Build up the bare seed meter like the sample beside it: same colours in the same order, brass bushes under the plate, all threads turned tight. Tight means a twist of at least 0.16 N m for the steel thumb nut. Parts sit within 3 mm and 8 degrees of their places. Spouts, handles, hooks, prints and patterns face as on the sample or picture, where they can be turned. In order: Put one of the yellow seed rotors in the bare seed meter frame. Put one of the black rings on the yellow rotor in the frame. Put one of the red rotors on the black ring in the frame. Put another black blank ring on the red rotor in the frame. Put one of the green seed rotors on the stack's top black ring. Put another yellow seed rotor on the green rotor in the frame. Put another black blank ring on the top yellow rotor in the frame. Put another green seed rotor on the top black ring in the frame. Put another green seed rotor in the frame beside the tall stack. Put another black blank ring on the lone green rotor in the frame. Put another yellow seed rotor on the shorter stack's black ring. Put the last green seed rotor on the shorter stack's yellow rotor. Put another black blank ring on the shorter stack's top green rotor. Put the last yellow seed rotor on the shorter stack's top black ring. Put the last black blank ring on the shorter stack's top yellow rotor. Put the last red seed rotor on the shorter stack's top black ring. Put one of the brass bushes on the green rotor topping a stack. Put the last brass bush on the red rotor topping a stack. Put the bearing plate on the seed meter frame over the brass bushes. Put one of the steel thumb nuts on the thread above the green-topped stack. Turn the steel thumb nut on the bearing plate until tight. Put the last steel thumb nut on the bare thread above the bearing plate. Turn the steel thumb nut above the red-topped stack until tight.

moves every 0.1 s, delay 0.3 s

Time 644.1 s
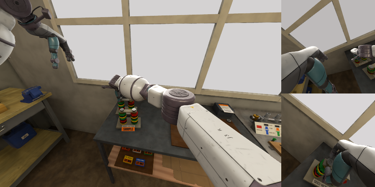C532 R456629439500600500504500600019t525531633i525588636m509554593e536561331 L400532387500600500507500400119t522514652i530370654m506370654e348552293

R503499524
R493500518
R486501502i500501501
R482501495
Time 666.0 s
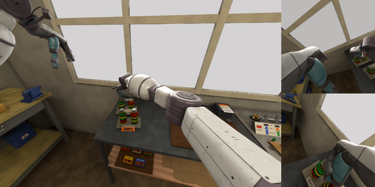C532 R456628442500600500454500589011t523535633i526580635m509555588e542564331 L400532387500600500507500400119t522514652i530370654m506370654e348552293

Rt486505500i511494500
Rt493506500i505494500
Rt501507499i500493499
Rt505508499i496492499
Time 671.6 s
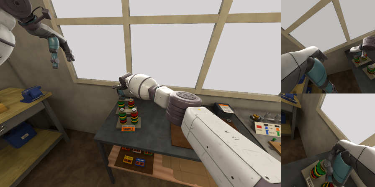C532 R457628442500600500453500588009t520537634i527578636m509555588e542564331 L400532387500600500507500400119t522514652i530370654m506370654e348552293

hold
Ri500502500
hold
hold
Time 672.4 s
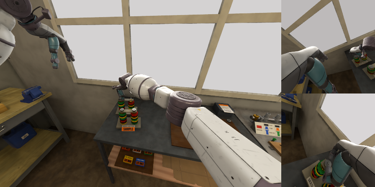C532 R456628442500600500454500589016t525533633i526583635m509555588e542564331 L400532387500600500507500400119t522514652i530370654m506370654e348552293

R500503500500506500500t499497500i499503500
R499504499500512500500t500497500
R499503499500511500500
Re498495501
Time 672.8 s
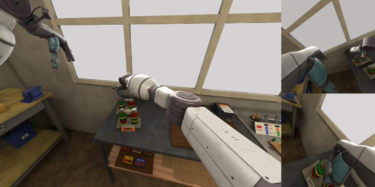C532 R456628442500600500454500589017t524532633i526585635m509555593e542564331 L400532387500600500507500400119t522514652i530370654m506370654e348552293

hold
Rt500501500i500498499
Rt500505500i501495500
Ri501495500
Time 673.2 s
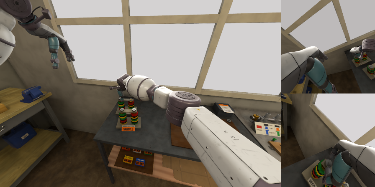C532 R456629442500600500465500594021t524530633i525587636m509555593e541563331 L400532387500600500507500400119t522514652i530370654m506370654e348552293

Ri501495500
Rt500502500i501495500
Rt500497500i500495500
Rt500500499i500498499
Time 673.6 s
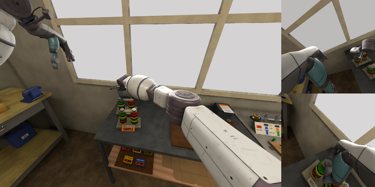C532 R456629442500600500465500594015t524533633i526583635m509555593e541563331 L400532387500600500507500400119t522514652i530370654m506370654e348552293

Rt501508497i501492496m500500497
Rt502516494i503485492m500499496
Rt501517493i503483491
Rt501517493i503482491m500500496
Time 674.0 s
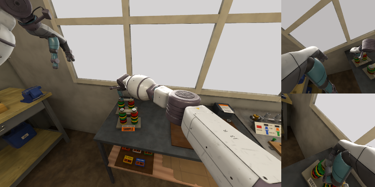C532 R456629442500600500465500594014t524533633i526579635m509555593e541563331 L400532387500600500507500400119t522514652i530370654m506370654e348552293

Rt501518493m500500496
Rm500500496
Ri504481491m500500496
hold
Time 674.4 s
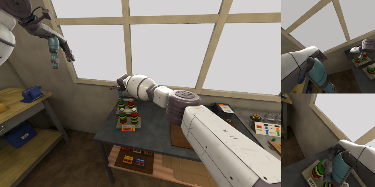C532 R456629442500600500465500594011t525535633i526579635m509554588e541563331 L400532387500600500507500400119t522514652i530370654m506370654e348552293

Rm500500496
R499500500501501500500
R499501500500503500500m500500497
R499501499500504500500
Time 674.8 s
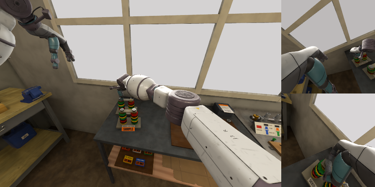C532 R456629442500600500466500594010t525535633i527579635m509554583e541563331 L400532387500600500507500400119t522514652i530370654m506370654e348552293

R499501500500505500500t501518492m500501498
R499501500501505500500
R499500499501506500500
R500500499500506500500
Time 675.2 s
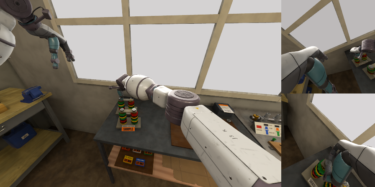C532 R456629442500600499470501595010t525536633i528578635m509554580e540562331 L400532387500600500507500400119t522514652i530370654m506370654e348552293

R500500500500506500500
R500500500500506500500
R500500499500506500500
R500500500500507500500
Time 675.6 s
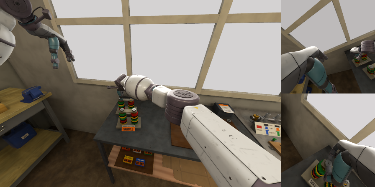C532 R456629442500600500478500597010t523536633i528578635m509555579e540562331 L400532387500600500507500400119t522514652i530370654m506370654e348552293

R500501499500509499500t506518492m500501500
R501500499500512499500
R501501499500513500500
R501501499500512500500
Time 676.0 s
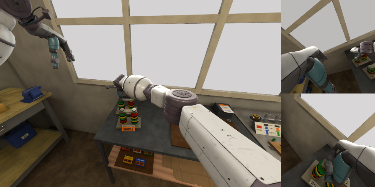C532 R456629442499600500486500599010t521536633i529578636m509555579e538562331 L400532387500600500507500400119t522514652i530370654m506370654e348552293

R501500500500500500500
R501500500
Rt511518492
hold
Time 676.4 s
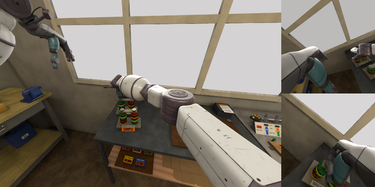C532 R456629441500600500501500600010t518536633i529578636m509556579e535561331 L400532387500600500507500400119t522514652i530370654m506370654e348552293

R501500500500501500500
Rt509516493i500482491
Rt504507497i500492496
Rt500499500i501500500
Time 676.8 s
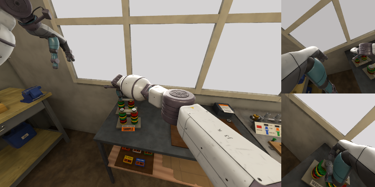C532 R456629441500600500496500600010t520536633i529578636m509556579e536561331 L400532387500600500507500400119t522514652i530370654m506370654e348552293

Ri501500500
Rt500499500i501501500
Rt500499500i500501500
Rt500498500i501502500
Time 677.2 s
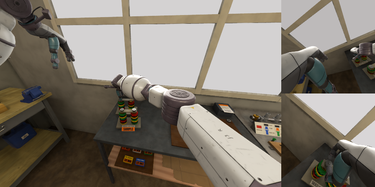C532 R456629441500600500496500600011t520536633i528579636m509556579e536561331 L400532387500600500507500400119t522514652i530370654m506370654e348552293

Rt500494500i499507499m500499502
Rt503491502i498509499m500499507
Rt504495500i497506499
Rt503500500i497502500m500500507
Rt502502499i498499500m500500507
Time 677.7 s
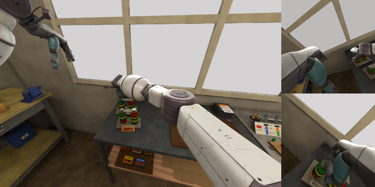C532 R456629441500600500497500600016t520533633i529582636m509556579e536561331 L400532387500600500507500400119t522514652i530370654m506370654e348552293

Rm500499506
Rm500499505
hold
hold
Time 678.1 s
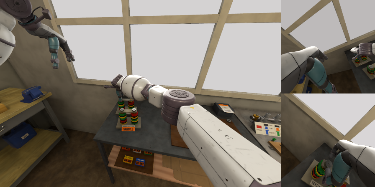C532 R456629442500600500497500600022t523529633i526588635m509555588e536561331 L400532387500600500507500400119t522514652i530370654m506370654e348552293

R500490500
R503481499
R519477497500503500500
R538483493500506500500e544488505
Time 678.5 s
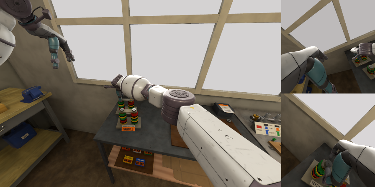C532 R456629441500600500497500600021t524529633i525587635m509554593e536561331 L400532387500600500507500400119t522514652i530370654m506370654e348552293

R554493492500509500500e556492503
R560500491499512500500e556496500
R562508490499514500500e553502497
R560509491499514500500e550502495
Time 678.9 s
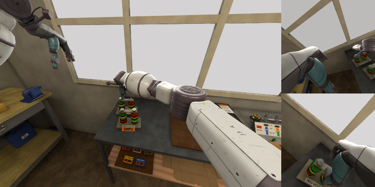C532 R466621440500600501502499600021t524529633i525587635m509554593e546558332 L400533387500600500507500400119t522514652i530370654m506370654e349552293

R560507491499514500500e547500493
R561508490499514500500e544501492
R561508490499514500500e543502490
R561508490499514500500e541502489
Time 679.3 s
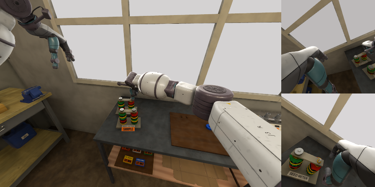C532 R489623436500600501521499598021t524529633i525587635m509554593e567557331 L400532387500600500507500400119t522514652i530370654m506370654e348552293

R561509490499514500500e539502488
R560507491499513499500e537502487
R560507491499513499500e535502486
R560508490499514500500e534502486
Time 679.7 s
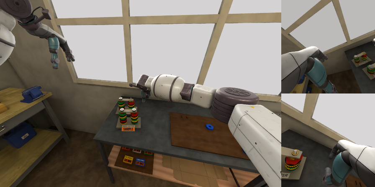C532 R514626432499600500539500592021t524529633i525587635m509554593e585558327 L400532387500600500507500400119t522514652i530370654m506370654e348552293

R560507490500514500500e533501485
R560507490500514499500e531502484
R560508490500514499500e529502484
R560508490499514500500e528502484
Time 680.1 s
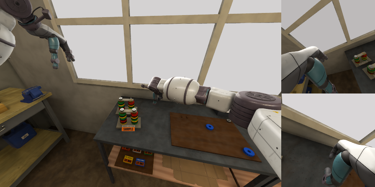C532 R535629429499600500554500584021t524529633i525587635m509554593e600559322 L400532387500600500507500400119t522514652i530370654m506370654e348552293

R559508491499513500500e527502484
R560507491499513500500e525502484
R560507490500514499500e524502483
R560507490500514499500e523502483
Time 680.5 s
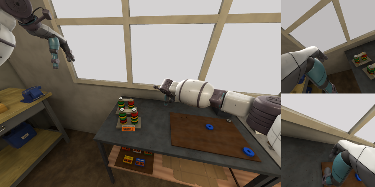C532 R562632424499600500571500570021t524529633i525587635m509554593e613559315 L400533388500600500507500400119t522514652i530370654m506370654e348552293

R560508490500514500500e521503484
R560507491500514500500e520502484
R560506491500514500500e518501485
R559508490499513499500e516502486
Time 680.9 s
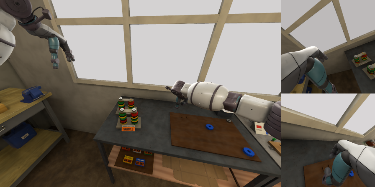C532 R587635420500600500583500556021t524529633i525587635m509554593e623560308 L400532387500600500507500400119t522514652i530370654m506370654e348552293

R560508490500513499500e515503486
R559506491500513500500e513502487
R560507490500514500500e511502488
R559508490500514500500e509503491
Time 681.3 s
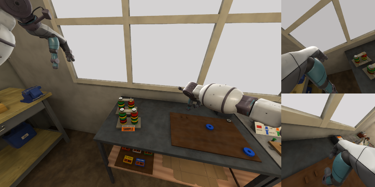C532 R611638416500600500592500539021t524529633i525587635m509554593e631561301 L400532387500600500507500400119t522514652i530370654m506370654e348552293

R560508490500514499500e508503492
R560507491500514499500e506503494
R559508490500514499500e504504496
R559510490500513499500e502505497
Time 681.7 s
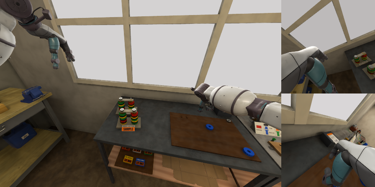C532 R635641412499600500598501520021t524529633i525587635m509554593e635562297 L400533388500600500507500400119t522514652i530370654m506370654e348552293

R559514489500509499500e502506496
R557517489e503507494
R553519489e503509494
R547520490e502510496
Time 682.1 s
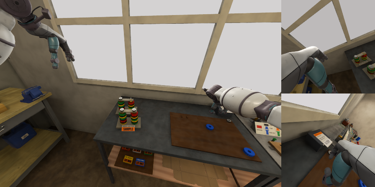C532 R659645408500600500600500502021t524529633i525587635m509554593e637563294 L400532387500600500507500400119t522514652i530370654m506370654e348552293

R534516493
R520510497
R508504499501500500500
R503502499
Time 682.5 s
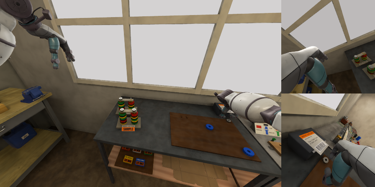C532 R680653404500600499600500500021t524529633i525587635m509554593e638567293 L400533388500600500507500400119t522514652i530370654m506370654e348552293

hold
hold
hold
R503507502
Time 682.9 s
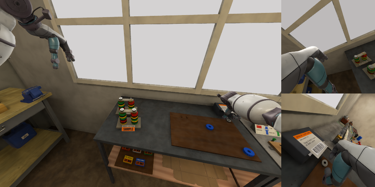C532 R684654403499600500600501500021t524529633i525587635m509554593e638569292 L400533387500600500507500400119t522514652i530370654m506370654e348552293

R506513504500500499500
R507517504
R506515504
R504514502
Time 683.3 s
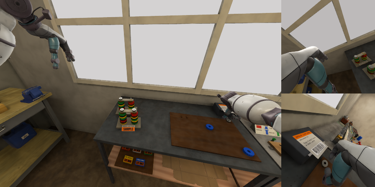C532 R685656403500600500600500500021t524529633i525587635m509554593e638569293 L400532388500600500507500400119t522514652i530370654m506370654e348552294

R502513501
R501508500
hold
hold
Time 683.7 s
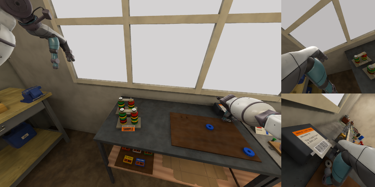C532 R687662404500600500600500500021t524529633i525587635m509554593e633573296 L400533387500600500507500400119t522514652i530370654m506370654e348552293

Rt500501500i500498500
Rt500505500i500495500
hold
Ri500495500
Rt500502500i500495500
Rt500499500i500500501
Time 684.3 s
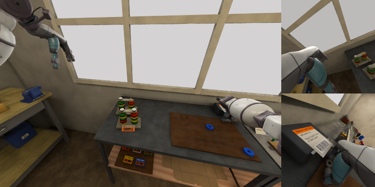C532 R687663405501600500600499500019t524530633i525585635m509554593e632574297 L400533388500600500507500400119t522514652i530370654m506370654e348552293

Rt500500499i500498499m500500499
Rt501505498i501495498m500500496
Rt501508497i501492496
Rm500500496
Rt501509497i502491497m500500496
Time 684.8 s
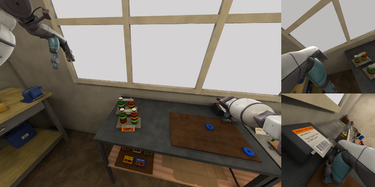C532 R687663405501600500600499500014t524533633i526581635m509554593e632574297 L400533388500600500507500400119t522514652i530370654m506370654e348552293

Rm500500496
Rm500500496
Rm500500496
R500496500m500500496
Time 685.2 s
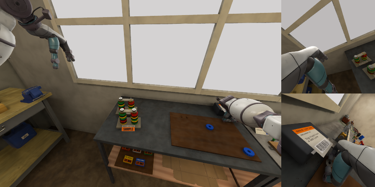C532 R687664405501600500600499500011t525535632i526579634m509554588e632574297 L400532387500600500507500400119t522514652i530370654m506370654e348552293

R500490500
R500478500500499500500m500501497
R499465500e515479492
R492457501500495500500
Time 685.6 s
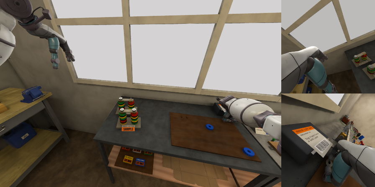C532 R687663404501600500600499500011t525535633i527580635m509554583e632574297 L400533387500600500507500400119t522514652i530370654m506370654e348552293

R478457503500490501500i501490496m500501498
R462467507499485501500
R450478510499483500500e512487489
R442489512500483500500e506491494
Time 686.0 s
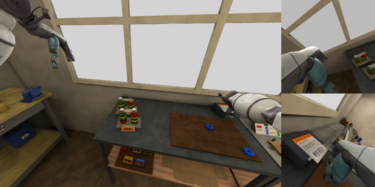C532 R686651405501600500600499503011t525535633i527580635m509555580e638567293 L400532387500600500507500400119t522514652i530370654m506370654e348552293

R440492513500483501500e503494497
R440493513500483501500e500496501
R440495511499483501500e498498503
R440494512500483501500e497497505
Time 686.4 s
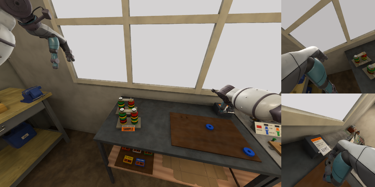C532 R668641408501600500597499524012t525535633i526579635m509556578e644561288 L400532387500600500507500400119t522514652i530370654m506370654e348552293

R440492513500483501500e495497507
R440494512500483501500e493498509
R440493512500483501500e491498510
R441492512500483500500e490497511
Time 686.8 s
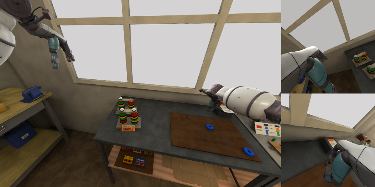C532 R644638413501600500589499546012t525535633i526579635m509556578e643560289 L400532387500600500507500400119t522514652i530370654m506370654e348552293

R441494511500483500500e488498513
R441495511500483501500e487499514
R441492512500483501500e486498515
R441493512500483501500e484499516
